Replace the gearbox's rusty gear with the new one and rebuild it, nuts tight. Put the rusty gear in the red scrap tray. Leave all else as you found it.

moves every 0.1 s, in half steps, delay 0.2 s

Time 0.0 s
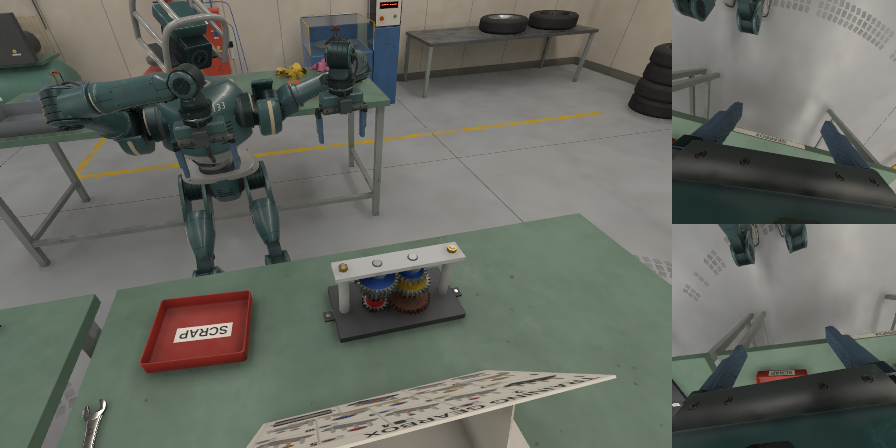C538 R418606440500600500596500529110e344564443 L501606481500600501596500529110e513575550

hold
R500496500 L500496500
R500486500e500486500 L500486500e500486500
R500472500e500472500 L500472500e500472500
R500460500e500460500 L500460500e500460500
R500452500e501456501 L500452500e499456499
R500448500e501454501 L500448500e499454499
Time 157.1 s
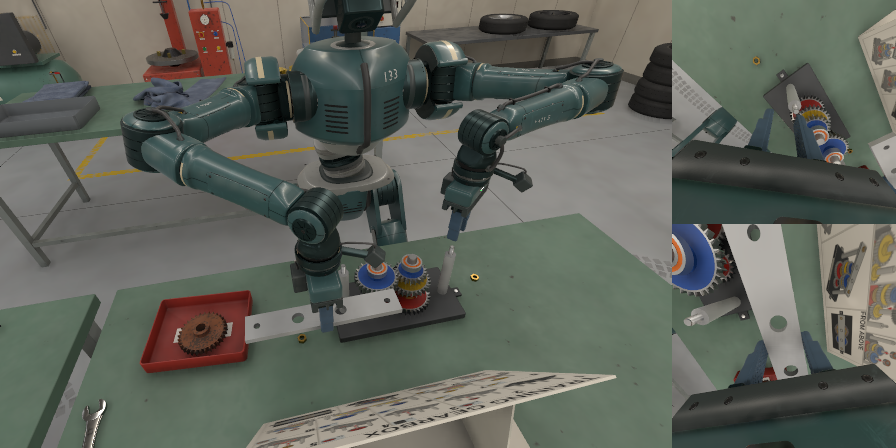C538 R492622344500600500520500402048e426555378 L561616387499600500446499416030e625557427

R569480585 L554584522502406500500
R571488585 L540598515500410500500e516534528
R569496585 L523598509500422500500
R569498585 L511590505500434500500
R566500582500502500500 L503568503502452500500
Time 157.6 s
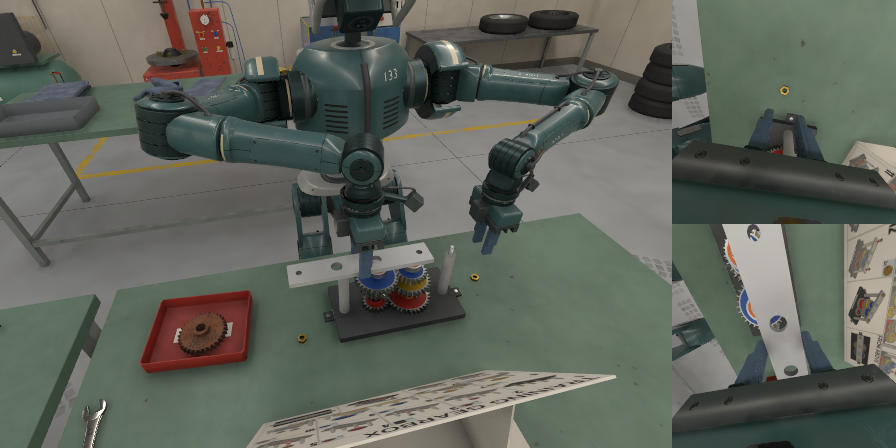C538 R511614368500600500520500402048e439550376 L579638394500600500532500405030e635568442

R560502573 L500542500500470500500
R541510548 L498518500500486500500
R519516525 L500506500
R505514507
hold
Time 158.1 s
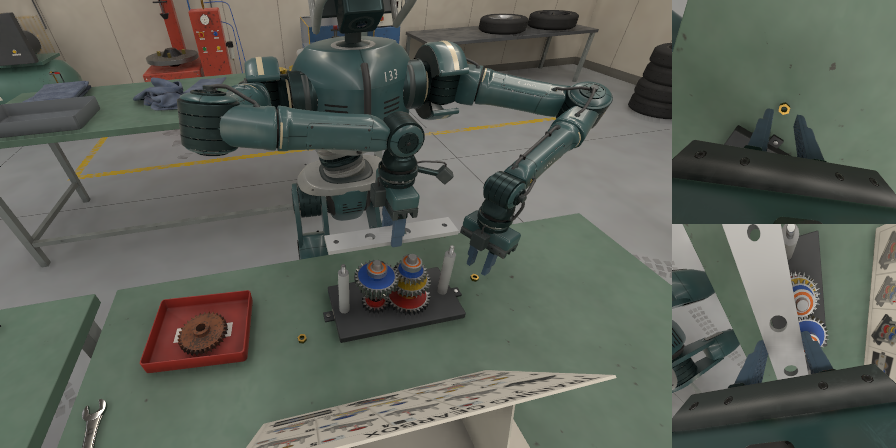C538 R525615385499600500519500402048e452549375 L580651395500600500560500420030e634572441

hold
hold
R501498488 L500508500
R503498476 L500518500500502500500
R506500462 L500532500
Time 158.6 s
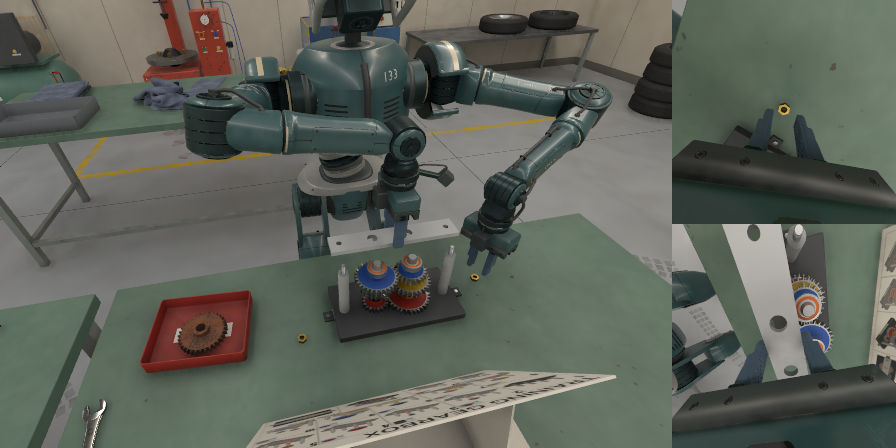C538 R526617386500600500519500402048e453550374 L580651394500600500560500420030e634573441

R508500457 L498538502
R507502461e504502499 L498534502
R504504474e504502499 L500524500
R503504488e500498500 L500512500
hold
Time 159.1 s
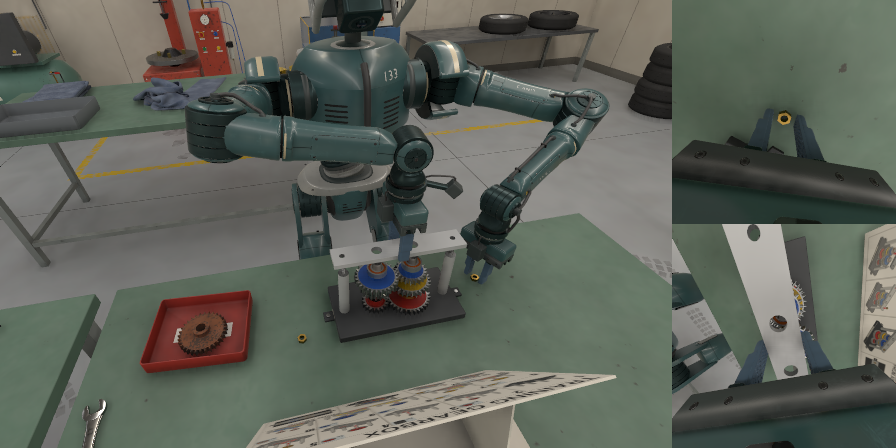C538 R527617376500600500519500402048e453551374 L580659394500600500559500419030e633576439

hold
L500500500500500500470
hold
hold
hold
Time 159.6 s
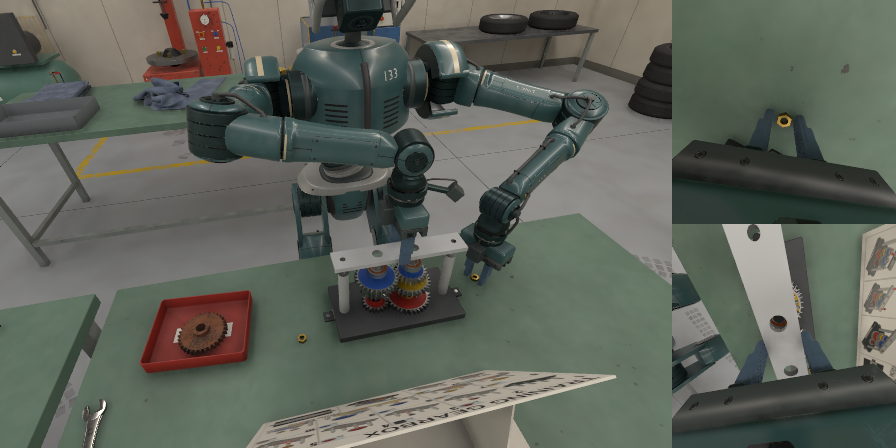C538 R527618375500600500519500402048e453551374 L580660394500600500559500419020e633576439

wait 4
R498502500
R498508500500498500500
R500514500
R500516500
R500518500
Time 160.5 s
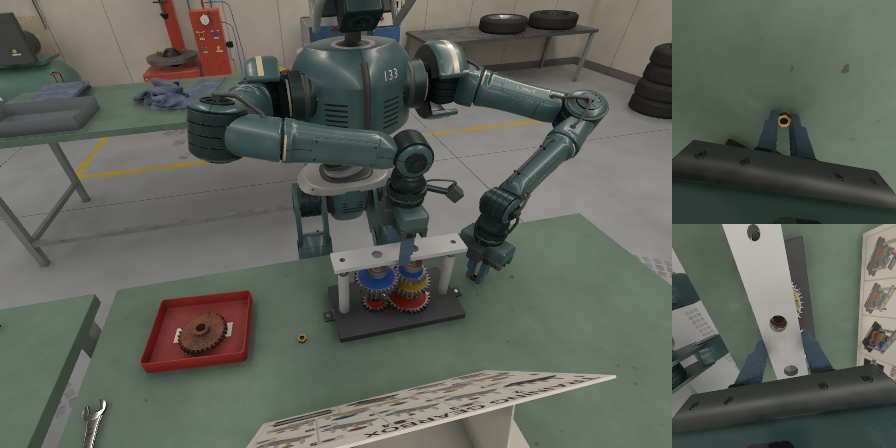C538 R527619375500600500520500402048e453552374 L580660394500600500559500419016e633576439

R500518500
R500516500
R500514500
R500508500
hold
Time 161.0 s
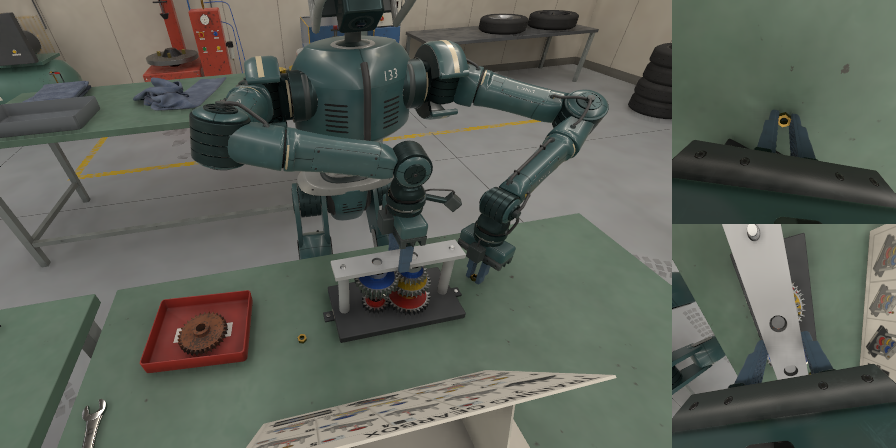C538 R527624375500600500520500402048e454554373 L580660394500600500559500419016e633576439

R500500500
hold
R500502500500500500522
hold
hold
hold
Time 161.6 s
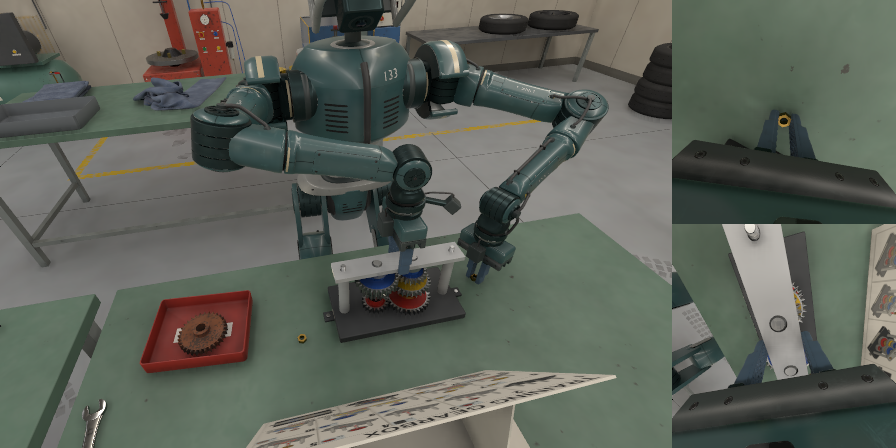C538 R527625375500600500520500402052e454555373 L580660394500600500559500419016e633576439

R500498502
R500488500
R497472497500502500460
R481454492500506500500
R461446483500510500500
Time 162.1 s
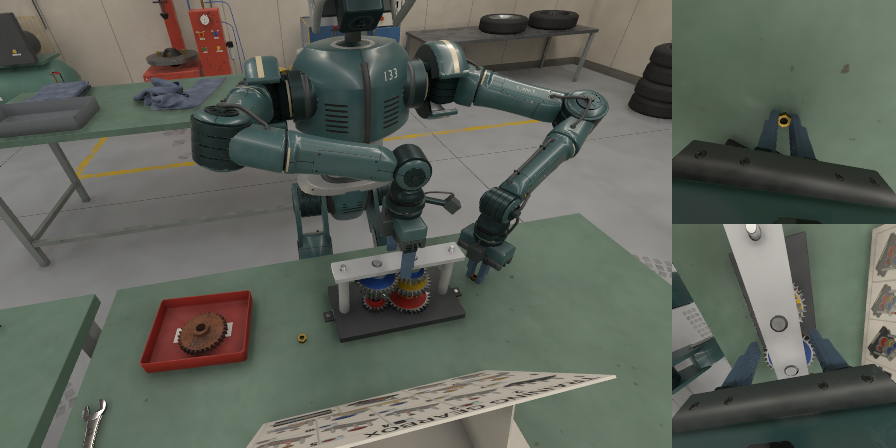C538 R527624375500600500520500402070e454554373 L580660394500600500559500419016e633576439

R431462470500512500500
R408484461500512500500
R397502457500512500500
R399508457500512500500e409504523
R403518458500514500500e419508525
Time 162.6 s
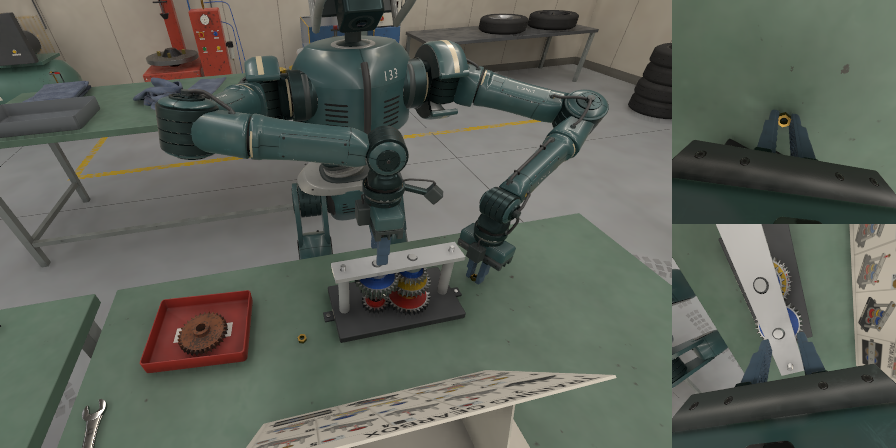C538 R514615370500600500512500401032e440550375 L580660394500600500559500419016e633576439

R403530458500516500500
R410548462502516500500
R419566466502516502500 L500502500
R436584474500516502500
R451594479500516500500
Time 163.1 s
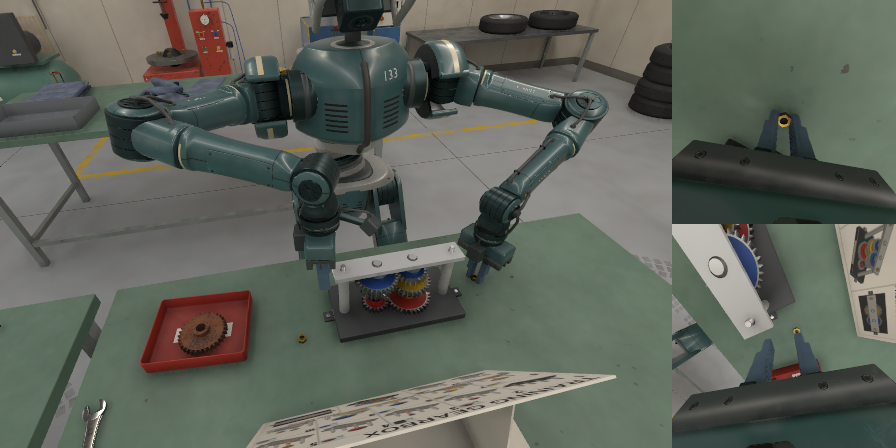C538 R488621359501600500499500400030e418554382 L580659394500600500559500419016e633576439

R470596487500516500500
R483588492498514500500e503534497
R492566498498508502500e507522495
R498542500500504500500e507512495
R502520500500502500500e505506497
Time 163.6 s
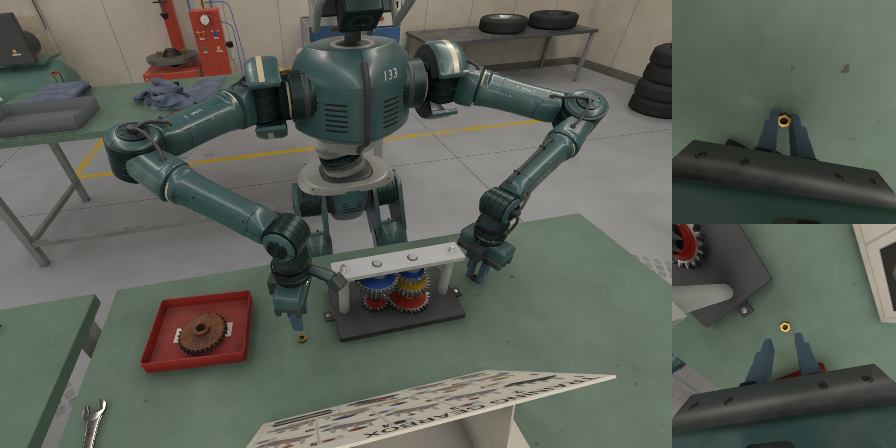C538 R477645354500600500485500401030e413565384 L580660394500600500559500419016e633576439

R500506500e500500500
Re498500502
hold
hold
R500508498
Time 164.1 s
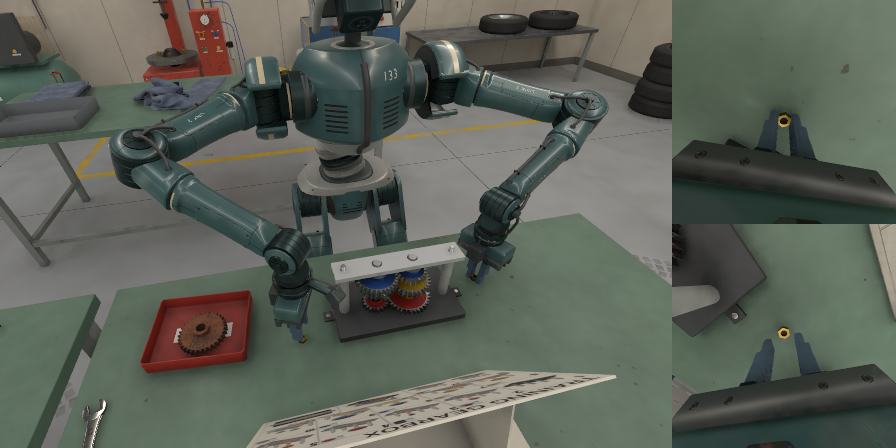C538 R477650354500600500482500402030e414567383 L580660394500600500559500419016e633576439

R500518498
R500530500
R500536500
R500534500
R502524500
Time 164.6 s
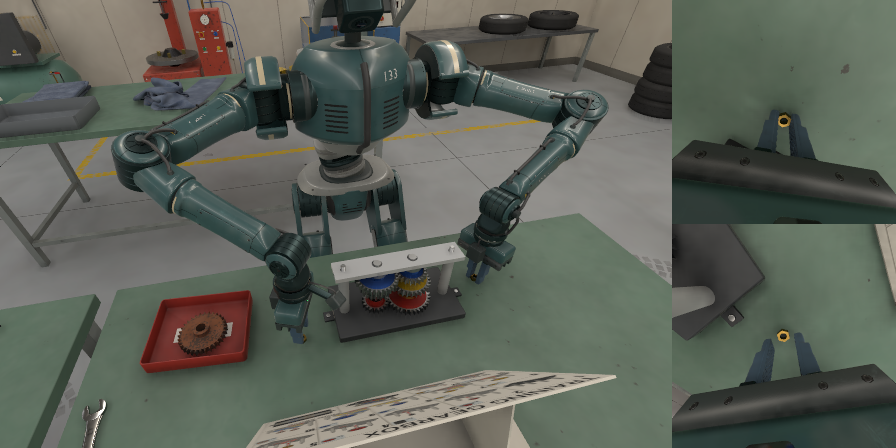C538 R477655353500600500482500402030e415569382 L580660394500600500559500419016e633576439

hold
R500502500
hold
R500500500500498500470
R500500500
R500500500500500500500
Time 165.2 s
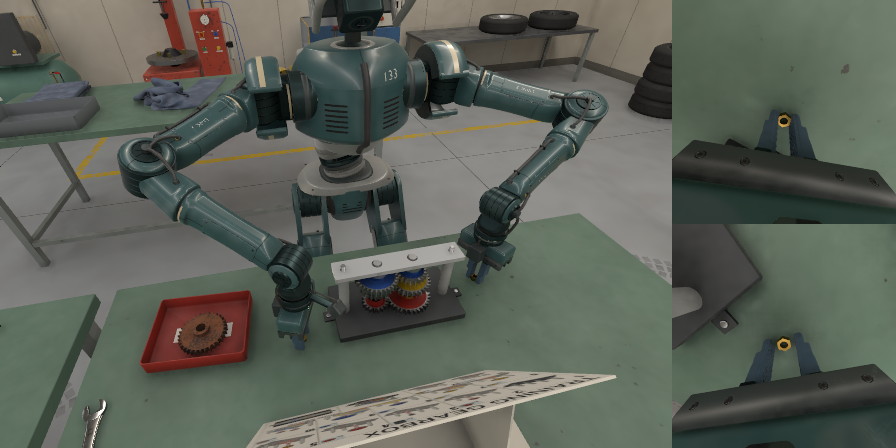C538 R477659354500600500482500402030e416571382 L580660394500600500559500419016e633576439

hold
hold
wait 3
R500488500 L500490500
R500474500500496500500 L500474500500496500500
R500450498500472500500 L500448500500474500500
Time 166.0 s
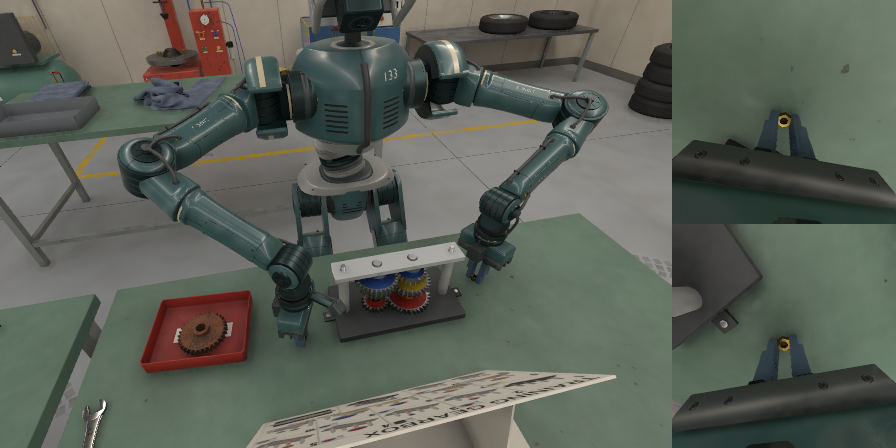C538 R477659354500600500483500401016e416571382 L580660394500600500559500419016e633576439

R500430498500446500500 L500428500500446500500
R502414500500426500500 L498414498500424500500e510466512
R502408502502414500500 L498408498502414500500e507460508
R507410506502410500500 L495410497502412500500
R511412506502408500500 L491412494502408500500
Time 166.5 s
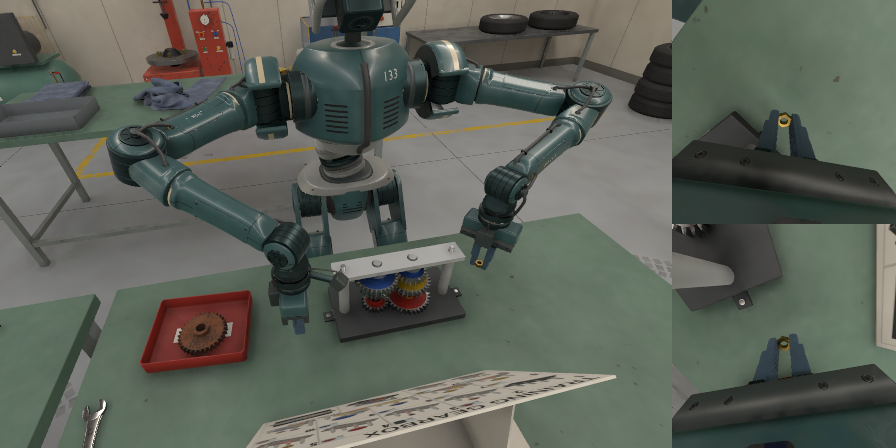C538 R477642354500600499524499403016e412562384 L580643394500600499587500451016e635569442

R514418509500408500500e503464503 L485418493502408500500
R518424512500408500500e506464501 L480424489502408500500
R525432518500408500500 L474430486502408500500
R530438521502408500500 L469436481502406500500
R535446526502410500500 L464446480502408500500
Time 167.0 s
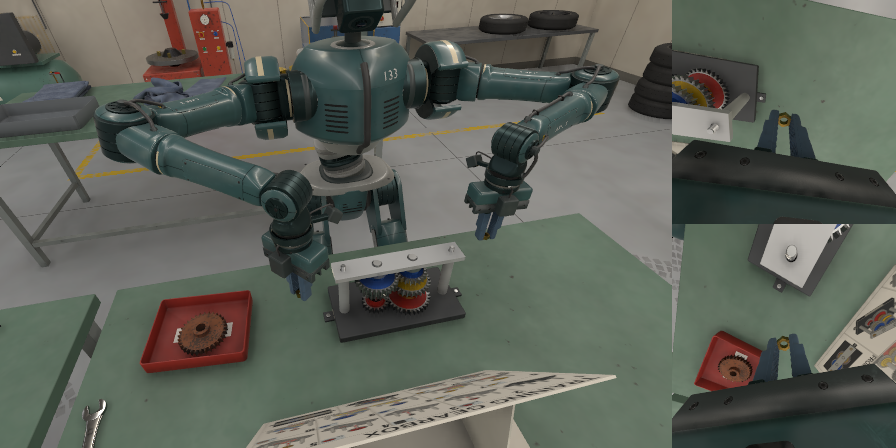C538 R480620356500600500588500453016e412553385 L576621392500600500595500531016e633561439

R543452530500408500500 L457452474502406500500e471470457
R551466536500408500500 L447464470502408500500e464470451
R557476539500410500500 L440476466502410500500e455474445
R555496539502416500500 L442496467500414502500
R544514532502426498500e536504483 L453514473500424502500
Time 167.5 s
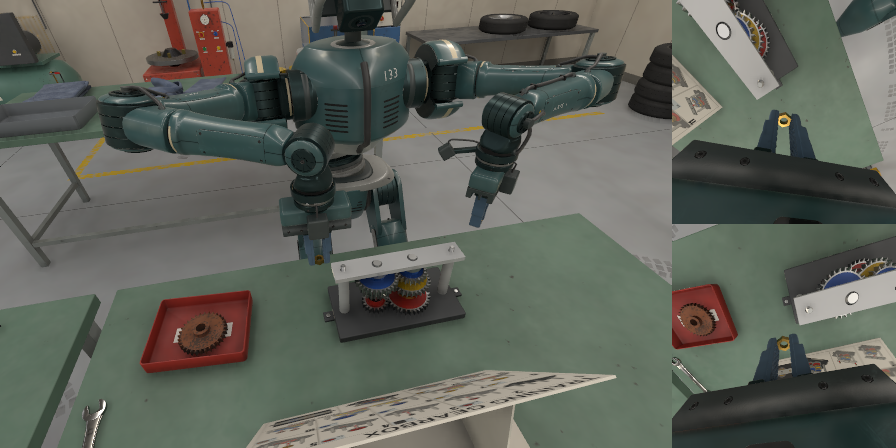C538 R490608363500600500597500525016e418550383 L567609387501600500549499587016e627555430

R526526520500446498500e521508490 L472526486500444500500
R509524506500466500500 L491526496500466500500
R500516500500484500500 L498516500500484500500
R500506500
hold
